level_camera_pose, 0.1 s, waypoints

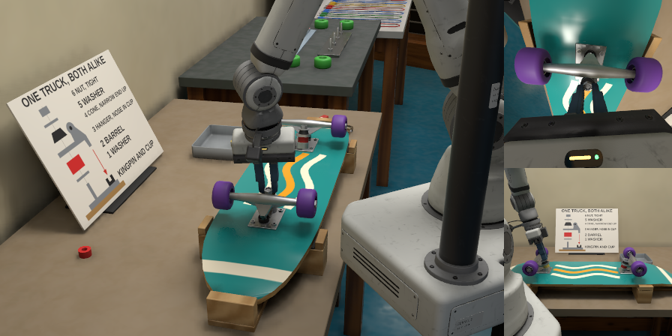R 16 532 1052, 7 97 25, -99 5 9, 13. Base. Camera 1489, -1 43 90, 100 3 0
R504633513507597525401505509013 B500500500

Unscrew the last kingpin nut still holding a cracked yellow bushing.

R503633513506597525421520442009 B501500500
